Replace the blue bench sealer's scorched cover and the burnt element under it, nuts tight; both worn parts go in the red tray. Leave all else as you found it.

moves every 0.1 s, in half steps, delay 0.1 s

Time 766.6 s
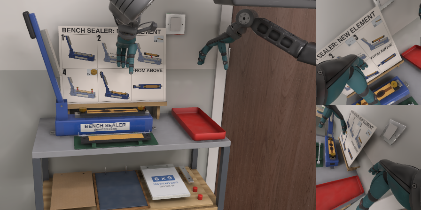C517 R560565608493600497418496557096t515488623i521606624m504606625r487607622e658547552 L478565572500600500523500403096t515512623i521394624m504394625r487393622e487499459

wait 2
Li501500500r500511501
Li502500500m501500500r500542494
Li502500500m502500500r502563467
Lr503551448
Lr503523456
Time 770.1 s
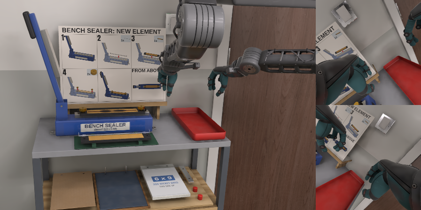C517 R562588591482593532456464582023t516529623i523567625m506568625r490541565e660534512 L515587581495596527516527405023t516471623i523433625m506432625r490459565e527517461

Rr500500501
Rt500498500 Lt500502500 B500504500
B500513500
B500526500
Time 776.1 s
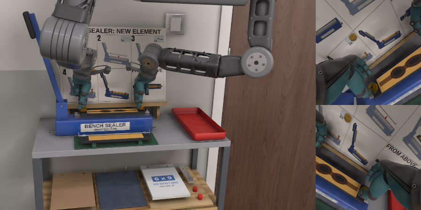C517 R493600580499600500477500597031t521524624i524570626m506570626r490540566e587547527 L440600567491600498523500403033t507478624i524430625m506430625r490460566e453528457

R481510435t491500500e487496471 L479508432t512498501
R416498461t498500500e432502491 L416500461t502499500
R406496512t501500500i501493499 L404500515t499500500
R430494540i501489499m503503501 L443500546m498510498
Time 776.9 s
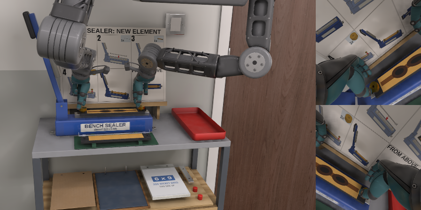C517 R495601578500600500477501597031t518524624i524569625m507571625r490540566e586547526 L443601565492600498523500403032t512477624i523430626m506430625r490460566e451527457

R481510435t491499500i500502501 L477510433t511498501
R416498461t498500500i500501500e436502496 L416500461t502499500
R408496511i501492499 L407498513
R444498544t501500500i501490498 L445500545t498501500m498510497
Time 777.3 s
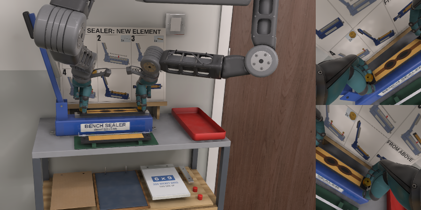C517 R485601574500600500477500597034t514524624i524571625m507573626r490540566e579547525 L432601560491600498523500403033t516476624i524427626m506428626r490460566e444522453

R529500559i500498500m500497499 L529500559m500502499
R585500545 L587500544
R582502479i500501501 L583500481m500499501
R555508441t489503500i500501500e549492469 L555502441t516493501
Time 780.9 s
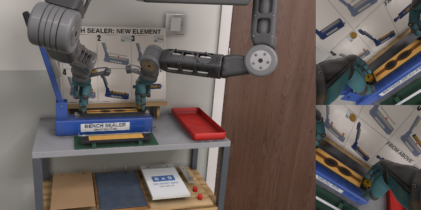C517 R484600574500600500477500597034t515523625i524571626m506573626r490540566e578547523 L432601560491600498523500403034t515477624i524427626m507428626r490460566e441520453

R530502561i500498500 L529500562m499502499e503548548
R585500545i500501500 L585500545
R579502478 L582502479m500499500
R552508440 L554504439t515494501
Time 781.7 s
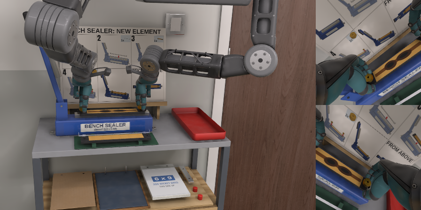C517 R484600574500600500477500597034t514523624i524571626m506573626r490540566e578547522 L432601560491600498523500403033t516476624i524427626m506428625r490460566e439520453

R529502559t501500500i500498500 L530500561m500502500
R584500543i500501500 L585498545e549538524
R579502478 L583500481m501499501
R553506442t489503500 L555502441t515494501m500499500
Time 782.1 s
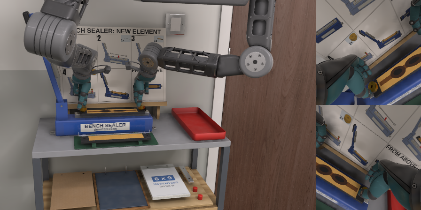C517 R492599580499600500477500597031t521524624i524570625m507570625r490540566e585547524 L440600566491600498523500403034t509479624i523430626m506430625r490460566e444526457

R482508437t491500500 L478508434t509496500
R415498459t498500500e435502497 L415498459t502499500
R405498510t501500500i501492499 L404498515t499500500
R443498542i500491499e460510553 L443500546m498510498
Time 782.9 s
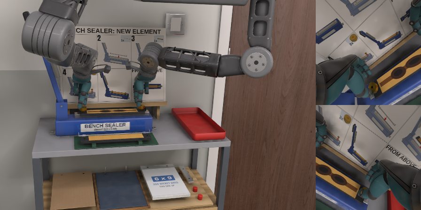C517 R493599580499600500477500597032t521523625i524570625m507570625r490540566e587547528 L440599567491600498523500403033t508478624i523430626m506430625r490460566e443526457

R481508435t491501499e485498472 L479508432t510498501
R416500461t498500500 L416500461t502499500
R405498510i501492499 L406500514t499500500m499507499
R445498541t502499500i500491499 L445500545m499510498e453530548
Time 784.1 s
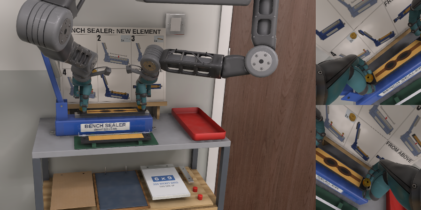C517 R482600575500600500477500597033t514523624i523571626m506571625r490540566e579547525 L430600561491600498523500403032t516476624i524429626m507429625r490460566e435519453

R531500558i500498500 L530500561m499502500
R585500545 L585500545e547542525
R579502478i500501500 L582500479m500499500
R550506441e547492470 L553504438t516495501
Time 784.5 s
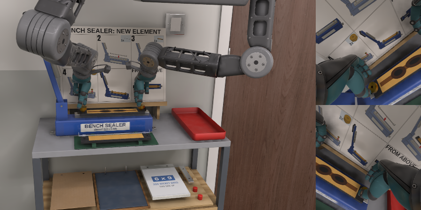C517 R493599580500600499477500597032t519523624i523570625m507570625r490540566e587547527 L440599567491600498523500403033t507478624i523430626m506430625r490460566e440525458

R479506436t494501500 L479508432t511498500
R416498461t499500500 L416498461t502499500
R406498512 L406500514t499500500m498506499
R448502544t501500500i500492499 L450504547t498501500m499508499
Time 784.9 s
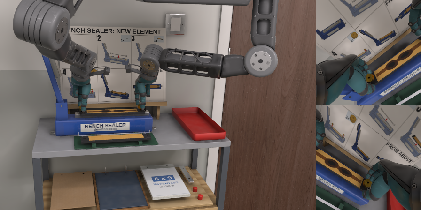C517 R484600574500600500477500597033t514523624i524571625m506572626r490540566e579547525 L431600560491600498523500403033t516476624i524429626m506428625r490460566e434518453

R534502563i500499500 L534500563m500502500
R581498550e567502514 L584498550e545546528
R568502513 L572500516m500499500
R544506510t490504500 Lt515496501
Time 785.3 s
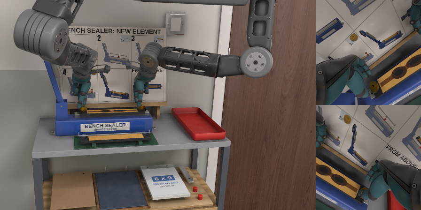C517 R492599581499600499477501597035t521521625i524570625m507570625r490540566e585548528 L439600568491600497523499403039t506485624i523430626m506430625r490460566e438526460

Rt491504499 L514500513t514490500
Rt497502500 Lt503497500
Rt501500500 L497500495t499500500
Lt497501500
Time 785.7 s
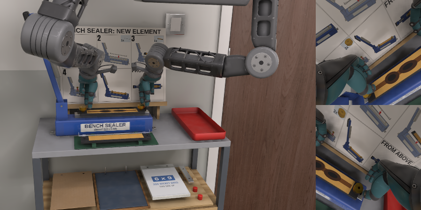C517 R494600583500600500477500597031t513524624i524570625m507570625r490540566e586548528 L441600569492600498523500403031t517476624i523430626m506430625r490460566e439527460

R503500501
R502502499 L501500497
hold
hold
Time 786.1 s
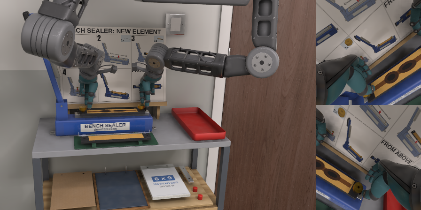C517 R494600583500600500477500597031t515524624i524570625m507570625r490540566e587548528 L442600569492600498523500403032t515477624i523430626m506430625r490460566e439527460

hold
R510498463 L509502461
R510498429 L510502429
R469502426 L469502426
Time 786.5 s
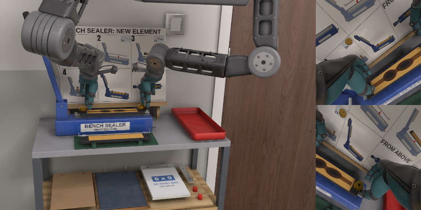C517 R496600576500600500477500597032t515524624i524570625m507570625r490540566e589547524 L443600562492600498523500403032t515477624i523430626m506430625r490460566e441522454

R422500465 L422500465
R409500512i501491499e428506523 L405500517m498507499
R446502543i500490499 L442502545m497511498
R531502563i500498500 L530502561m500503499
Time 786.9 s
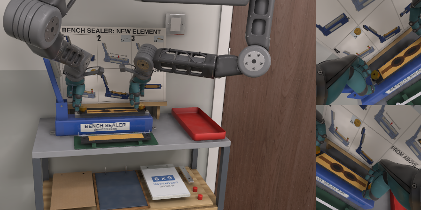C517 R482600576500600500477500597031t515524624i524569625m507571625r490540566e577547527 L430600562491600498523500403032t515477624i524429626m506430625r490460566e431520456

R585500548i500501500 L586500547m500499500e546548527
R573502497 L577500500m500499500
R549508476t490503499 L549502476t515493502
R495508473t493502499 L496510471t512495501
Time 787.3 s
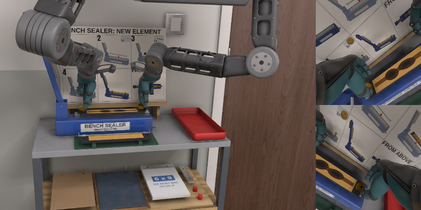C517 R496600580500600500477500597032t516523624i524570625m507570625r490540566e588547526 L443600566492600498523500403033t514478624i523430626m506430625r490460566e438525458

R455504476t499500500 L455504476t503498500
R461502491 L461502491t499500500
R488500499
Lt498501500
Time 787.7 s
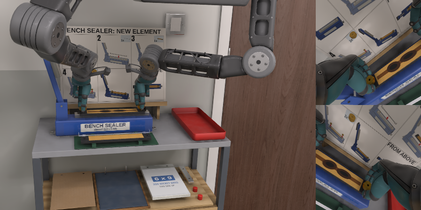C517 R490601577500600500477500597032t514523624i524570625m507570625r490540566e583547525 L437601563492600498523500403031t516476625i523430626m506430625r490460566e435522456

hold
L497500499
hold
R500502500
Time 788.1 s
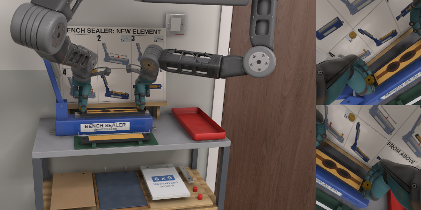C517 R490601576500600500477500597032t514523624i524570625m507570625r490540566e583547525 L437601563492600498523500403032t515477625i523430626m506430625r490460566e435522456

R497502499
hold
hold
hold
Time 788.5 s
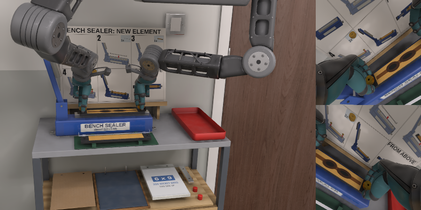C517 R489601576500600500477500597032t514523624i524570625m507570625r490540566e583547525 L437601563492600498523500403032t515477625i523430626m506430625r490460566e435522456

Rt501505500i500496500m500495500 Lt500494500i500506500m500504500
hold
Ri500496500m500495500 Li500506500m500504500
Rt500504500i500496500m500501500 Lt500495500i500501500m500504500
Rt500499500i500496500m500501500 Lt500500499m500505500
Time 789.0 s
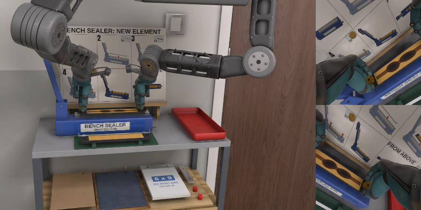C517 R489601577500600500477500597024t515528624i524566625m507567626r490540566e583547525 L437601563492600498523500403023t515472625i524435626m506434625r490460566e435522456

Ri500496500 Lt500496499i500504499m500501500
Rt500506498i500498499m500494498r500500499 L500502500t501490497i499508498m500503498r500500497
Rt501512497i499497498m499492497r500500497 Lt501487497i499508498m500504498
Rt501508499i499498499m500495499 Lr500500497
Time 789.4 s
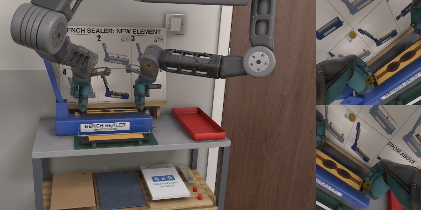C517 R489601576500600500477500597021t515529624i524564625m506566625r490541565e583547525 L437601563492600498523500403021t515471624i524436626m506435625r490459564e435522456

R500498500t500508498i499497499r500500497 L499496498t501487497i499507498m500505498r500500497
R500494500t500509498i500496499m500494498r500500497 L500494500i499508498r500500497
R500494500t500510497i500495499 L500494500r500500497
R500494500t500511497m499492497r500500497 L500494500t501486496i498509498m500506498r500500497
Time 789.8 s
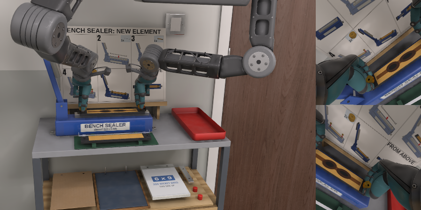C517 R489600576500600500477500597021t515529624i524564625m506566625r490541561e583547525 L437601563492600498523500403020t515470624i524436626m506435625r490459561e435522456

R500496500i499495499r500501497 L500492500t501484495i498510497m500507497
R500496500t501512497 L500492500i498511497m500508497r500499497
R500492500r500501497 L500490500
R500486500 L500488500t502484495
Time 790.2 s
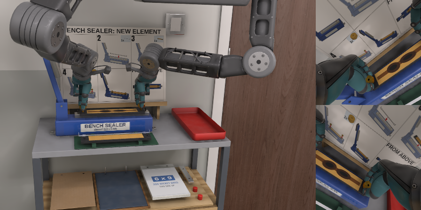C517 R490599576500600500477500597020t515530624i524563625m506566625r490542557e583547524 L437599563492600498523500403020t515470624i524436626m506435625r490459557e435521455

R500482500m500492497r500501498 L500484500t502483495r500499499
R500484500t501514496i499494498m500491497 L500484500
R500490500t501515496r500501499
Ri499493498m500490496 L500496500
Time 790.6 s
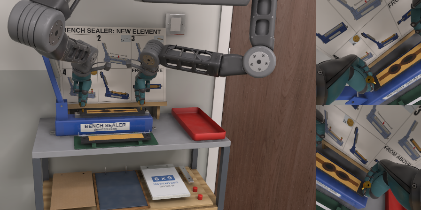C517 R490596576500600500477500597020t515530624i524563625m506566625r490543556e583547524 L437596563492600498523500403019t515470624i524436626m506435625r490458556e434520455

Rm500490497
hold
hold
hold
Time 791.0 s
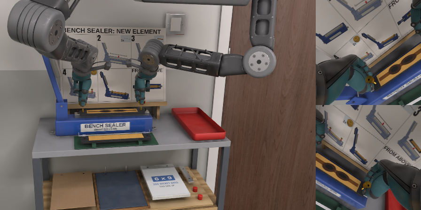C517 R490596576500600500477500597019t515529624i524562625m506566626r490543556e583547524 L437596563492600498523500403019t515470624i524436626m506435625r490458556e434520455

Rt500516495i499495498 L498500501
hold
hold
hold
R507498487 L499498485
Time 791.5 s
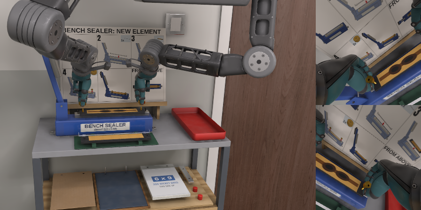C517 R490596576500600500477500597019t514530624i524562624m506566626r490543556e583547524 L437596563492600498523500403019t515470624i524436626m506435625r490458556e434520455

R516498471 L498498467
R528500446e538492477 L499500439
R537502435e548488472 L500502423
R545510432e555484471 L492510418
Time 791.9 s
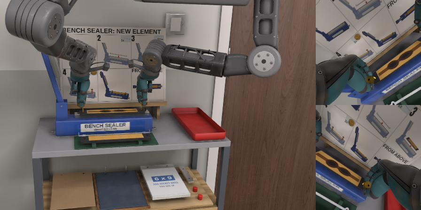C517 R494596569500600500477500597019t514530624i524562624m506566626r490543556e590546520 L437596554492600498523500403019t515470624i524436626m506435625r490458556e436511447

R550522441 L480524425
R556538456 L468540436t503483495m500507498r500499500
R557552467 L461552444
R555560475 L460558451e510500497
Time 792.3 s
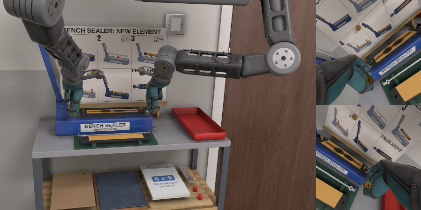C517 R504602558500600500477500597019t514530624i524562624m506566626r490543556e601542516 L432602540492600498523500403020t515470624i524436626m506435625r490457556e438504442

R547562482 L463562461
R536564492 L472562477
R524560498 L478560489
R513548502 L489548497
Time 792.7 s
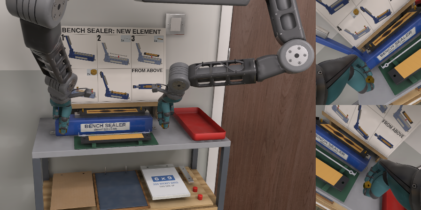C517 R513615555500600500477500597019t514530624i524562624m506566626r490543556e606541516 L425615532492600498523500403020t516471624i524436626m506435625r490457556e440508444

R505532502 L495534498
R500520500t502516495i499495499m500489495 L498520501
R498510501 L500512500
R500504500 L500504500
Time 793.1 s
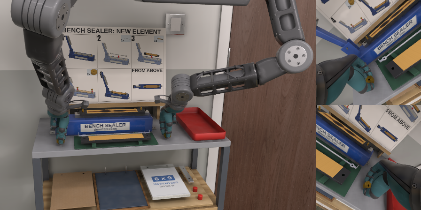C517 R515621555500600500477500597019t515530624i523562625m506566626r490543556e605541517 L424621532491600498523500403019t516471624i524436626m506435625r490457556e441511445

hold
hold
R500500500
Rt500512496i499496499m500492497 Lt501487497i499507498m500505498
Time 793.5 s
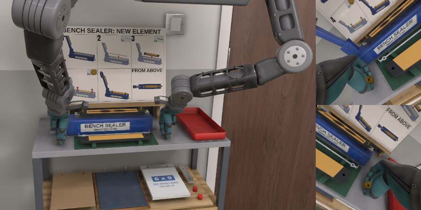C517 R515622555500600500477500597019t515530624i523562625m506566625r490543556e605541517 L424621532491600498523500403019t516471624i524437626m506435625r490457556e441511445

Rt500504499i500499500m500497499 Lt500496499i500503499m500502499
Rt500499500i500501500m500501500 Lt500501500i500499500m500499500
Rt500497500i500503500m500503500 Lt500503500i500496500m500497500
Rt500496500i500505500m500505500 Lt500504500i499495500m500495500
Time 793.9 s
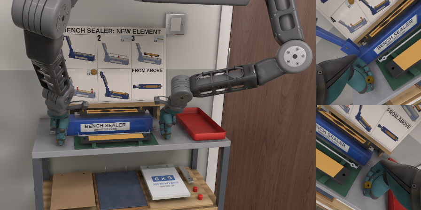C517 R514622555500600500477500597023t515528624i524564625m506567625r490543556e605541517 L423622532491600498523500403022t515472625i524435626m506434625r490457556e441511445

Rt500492500i500510500m500508500r500498504 Lt500509500i499489500m500490500r500502504
Rt500494500i500507500m500505500r500499505 Lt500506499i500493499m500493500r500501505
Rm500502500r500500506 Lm500497500r500501505
Rr500499506 Lr500501505
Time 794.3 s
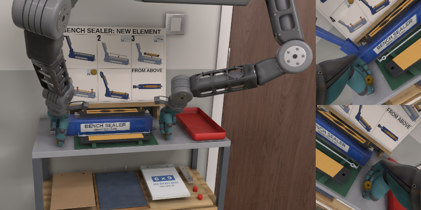C517 R515622555500600500477500597037t515521624i524572625m506574625r490542560e605541517 L424622532491600498523500403039t515480624i524426625m506426625r490458560e441511445

Lr500501504
Ri500501500r500499503 Lr500501504
R500492500r500500502 L500490500
R500484500e506498503 L501478502
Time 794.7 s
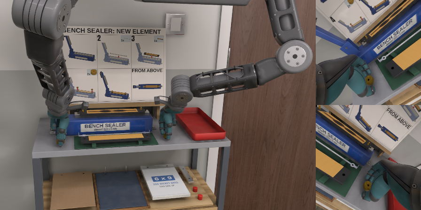C517 R515621555500600500477500597038t515520624i524573625m506574625r490541565e606541517 L424621532491600498523500403038t515480624i524426625m506426625r490460566e441511445

R499472498501500502500e511496503 L507462505498500501500
R496462502 L518448513496500505500
R494456501500500509500 L537442523492500511500
R487456500500500516500 L553442535490500515500
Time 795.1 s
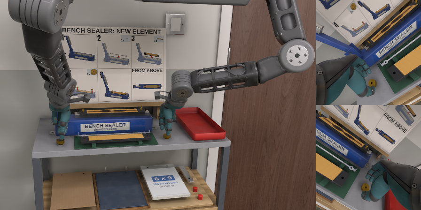C517 R514615555499600500477500597038t515520624i524574625m506574625r490541566e608540517 L426613534489599496523499403038t515480624i524426625m506426625r490460566e443507443

R482458501498500522500 L561446547492500518500
R478460501497500524500 L560450552495502521500
R478460501498500526500 L559456555498502522500e568536516
R479462500499500523500 L555462557499500523500e541540526
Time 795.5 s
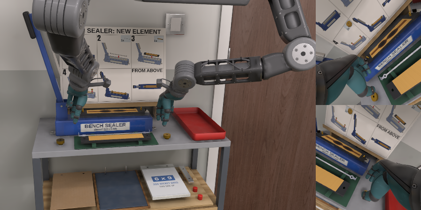C517 R509606555483598499477497597038t515520624i524574625m506574625r490541566e612538516 L438602543476597491523497403038t515480624i524426625m506426625r490460566e457513444

R482470501499500519500 L542470548501500520500e513534525
R487480500500498513500 L528478535501500515500e494524519
R493490499 L515488515e492514511
R497496499499500503500 L506496506
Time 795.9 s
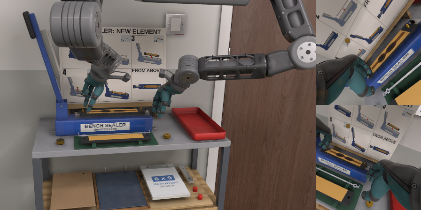C517 R506600555471596498477495597038t515520624i524574625m506574625r490541566e614538517 L445596552464593491524500403038t515480624i524426625m506426625r490460566e458519448

hold
hold
Lt500500501i500500501
Lt500503502i499496502m500504498
Lt500513502i497485502m499517488
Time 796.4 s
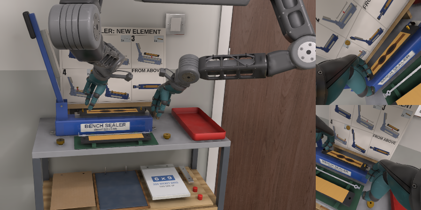C517 R505600555470595498477495597038t515520624i524574625m506574625r490541566e614538517 L445596552464593491523500403040t515481625i524425626m506427625r490460566e458519448

Lt500524500i495475500m499529468
Lt500527498i494475497m500524459
Lt500520497i494484496m501511465
Lm501503484
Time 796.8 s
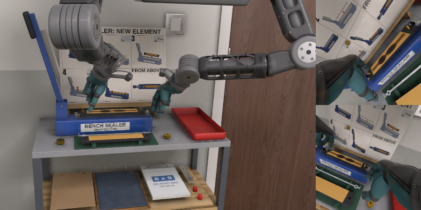C517 R505600555470596498477495597038t515520624i524574625m506574625r490541566e614538517 L445596552464593491523500403064t515506625i518399625m505456587r490460566e458519448

Lm501501494
Lm500500497
Lm500499497
Rt500499501i500501501m500499500
Rt500492501i499509502m499490495
